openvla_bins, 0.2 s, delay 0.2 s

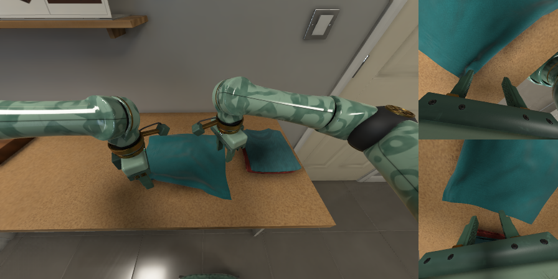R 50 44 464, -1 66 75, -50 -66 57, 44. L -183 104 411, -1 70 72, 44 65 -62, 61. Base. Head 0 46. Camera 1266, 0 -70 -72

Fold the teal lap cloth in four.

127 115 141 131 112 108 102 146 130 127 128 110 111 127 128 128 128 128 128
